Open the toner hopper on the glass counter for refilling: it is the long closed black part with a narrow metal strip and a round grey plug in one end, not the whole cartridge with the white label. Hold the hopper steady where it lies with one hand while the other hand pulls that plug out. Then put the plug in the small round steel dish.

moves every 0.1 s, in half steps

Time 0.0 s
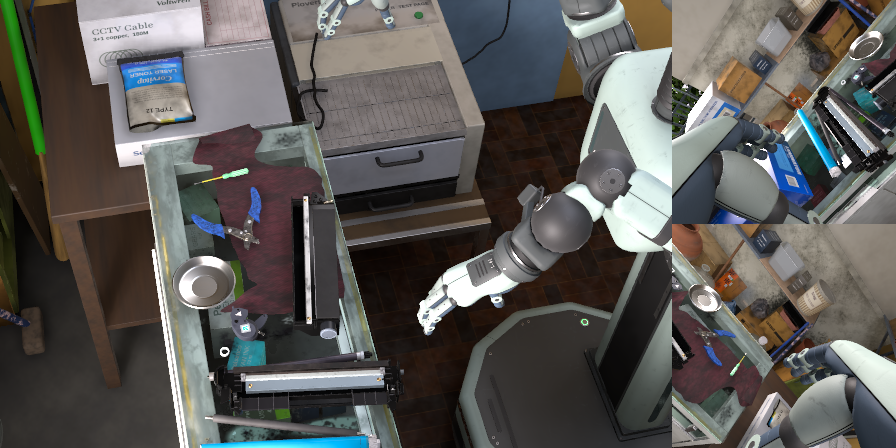C554 R516795560500600500402500480081t513490603i518589604m503590605r489590602e589765604 L547805441499600500598500521080t513510603i518411604m503411605r489410602e633775435

R502500502 L502498502
Lm500501500
Li498500500m500516499r500509501
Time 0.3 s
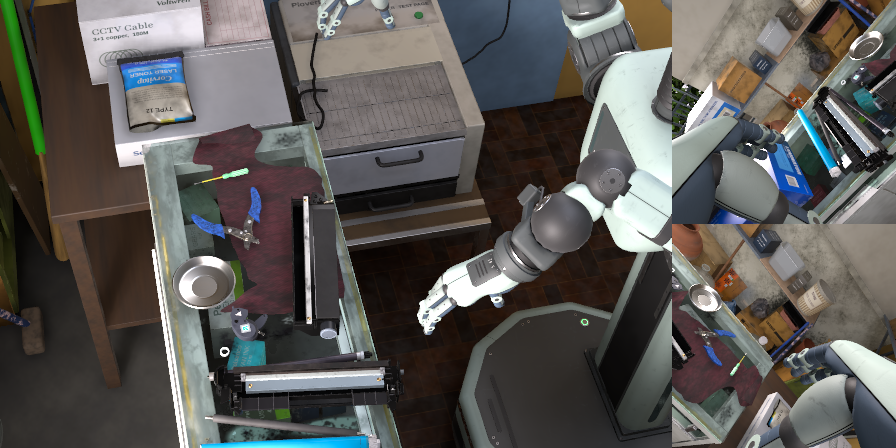C554 R516795560500600500402500480081t513490603i518589604m503590605r489590602e589765604 L547805441500600501598500521080t513510603i518411604m503411605r489410602e633775436

Li497500500m500537488r500536496
Li496500500m501547468r502554473
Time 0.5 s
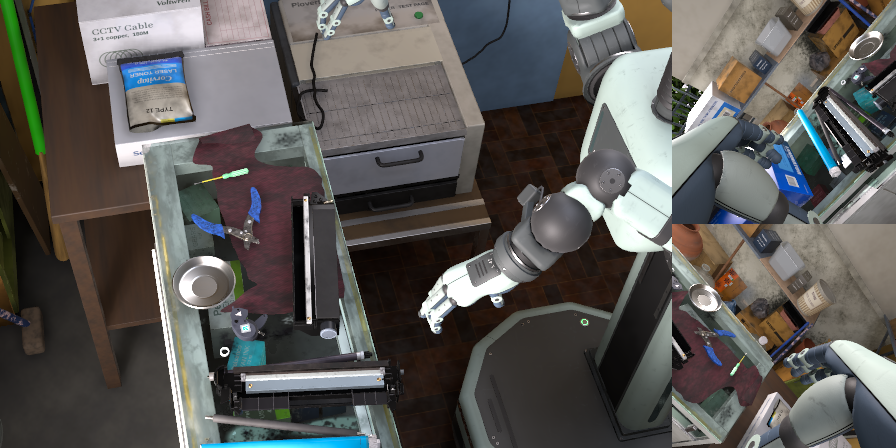C554 R516795560500600500402500480081t513490603i518589604m503590605r489590602e589765604 L547805441500600501598500521073t513510603i516411604m503437600r489433602e633775436

Li497500500m502536463r502545457
Lm502517472r502522461
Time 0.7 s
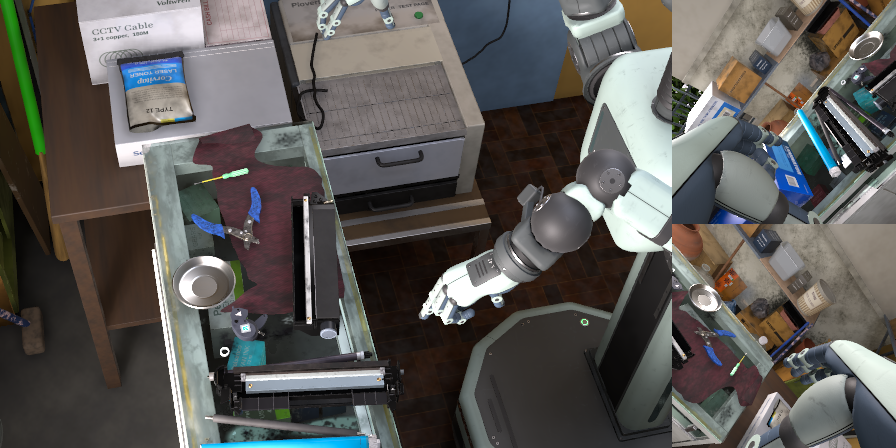C554 R516795560500600500402500480081t513490603i518589604m503590605r489590602e589765604 L547805441500600501598500521061t513510603i514411604m505461573r491466570e633775436

Li499500500
Lm500502494
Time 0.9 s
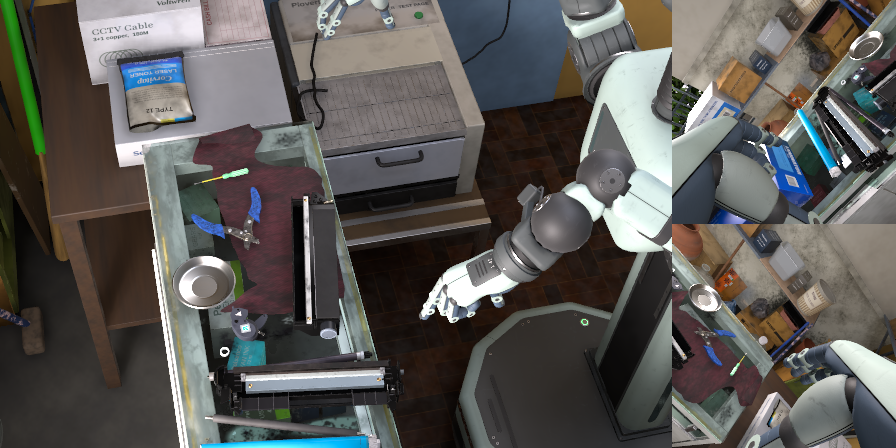C554 R516795560500600500402500480081t513490603i518589604m503590605r489590602e589765604 L547805441500600501598500521060t513511603i513411604m505463566r491467559e633775436

Li500501500m500500496r500499496
R500504494 L496504504t500497501i500504501
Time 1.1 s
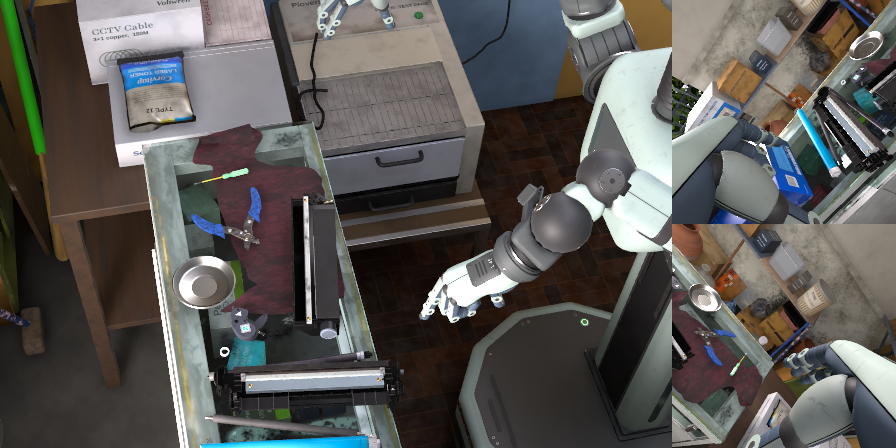C554 R515795560500600500402500480081t513490603i518589604m503590605r489590602e589765604 L547805441499600501598500521060t513511603i513412604m505464563r491467557e633775436

R498512484498500500500e498498492 L488512508502502500500t500493501i500507501
R492526468496502500500e494500488 L474524514504502500500t500491499i500509497
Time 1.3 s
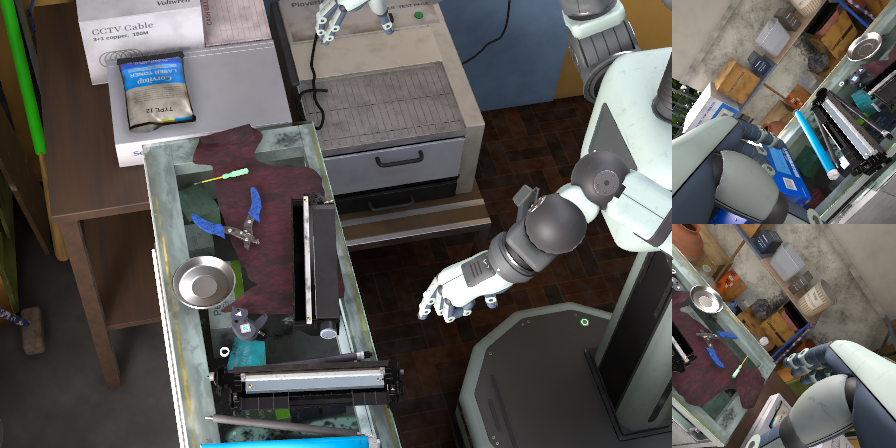C554 R515797557500600499402500480081t513490603i518589604m503590605r489590602e589765603 L545806442500600502598500520053t513506604i513417605m505463563r491466556e632775435

R488536456496502500500e482506484 L464532518506502502500t500489494i500510492
R485548442494504500500e468514478 L452542521508504502500t500489488i500510488
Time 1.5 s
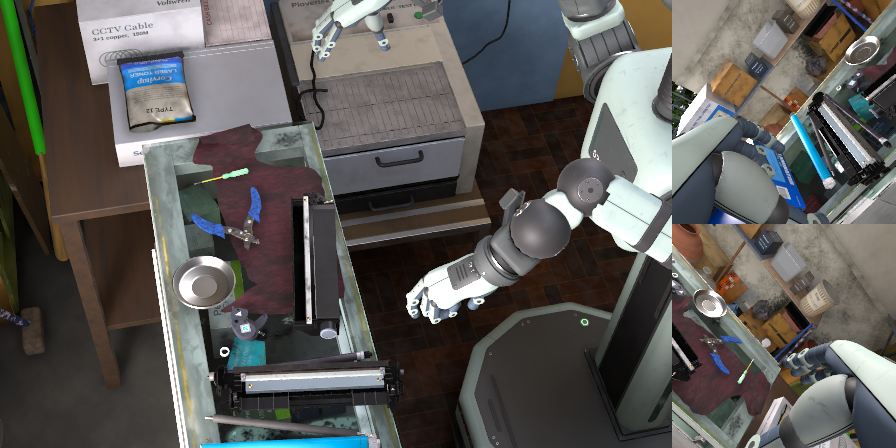C554 R514800553500600498402500481081t513490603i518589604m503590605r489590602e587766601 L542809443499600503598500520044t513501603i513423602m505463563r491466556e629776435

R481558432492504500500e460518472 L444552525510506502500t500489488i500509490
R479564426490506500500e456520466 L440558529512506502500t500490492i500509494
